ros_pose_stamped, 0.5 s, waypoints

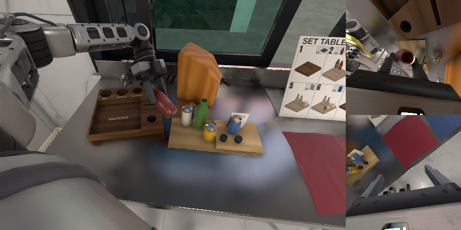R 365 -247 255, 43 0 -90, 0 -100 0, 110. L 424 299 127, -31 -57 -76, 95 -17 -26, 47. Base. Head 32 47. Camera 107 43 470, 58 37 -73, 54 -84 0
right_pose: {position: {x: 0.3654, y: -0.2474, z: 0.2547}, orientation: {x: 0.975, y: 0.001, z: 0.223, w: 0.001}}
right_gripper: {position: 0.1100}
left_pose: {position: {x: 0.4238, y: 0.2991, z: 0.1266}, orientation: {x: 0.690, y: 0.636, z: -0.327, w: 0.110}}
left_gripper: {position: 0.0465}
base: {forward: 0.0000, left: 0.0000, turn_left: 0.000}
head: {pan: 0.565, tilt: 0.820}

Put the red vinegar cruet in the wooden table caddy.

right_pose: {position: {x: 0.3655, y: -0.2473, z: 0.2548}, orientation: {x: 0.975, y: 0.001, z: 0.223, w: 0.001}}
left_pose: {position: {x: 0.4299, y: 0.3950, z: 0.1311}, orientation: {x: 0.814, y: 0.573, z: -0.094, w: 0.016}}
left_gripper: {position: 0.0370}
base: {forward: -0.0001, left: 0.0000, turn_left: 0.000}
head: {pan: 0.562, tilt: 0.818}
